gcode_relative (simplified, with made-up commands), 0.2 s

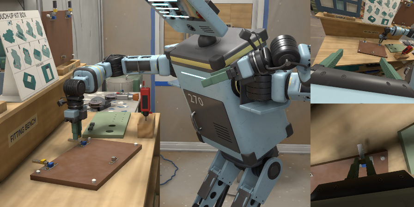R 511 -350 58, -1 1 -100, -74 -67 0, 20. L 330 332 397, 61 -69 -39, -75 -66 -1, 110. Base. Camera 1000 1214 600, -47 -85 -24, -87 49 0

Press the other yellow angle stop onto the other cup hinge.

T1 G91 G1 X0.7 Y-1.3 Z-3.2 A0.0 B0.0 C0.0 S0.5
